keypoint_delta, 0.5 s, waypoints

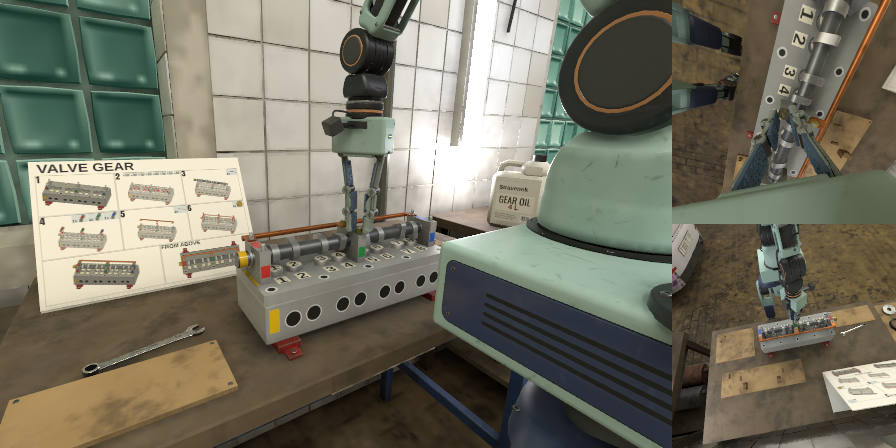R 47 160 605, 0 100 0, -90 0 44, 19. Base. Camera 1159, 1 27 96, 100 -2 0

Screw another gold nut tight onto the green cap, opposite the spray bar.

R500500500485500518515500482
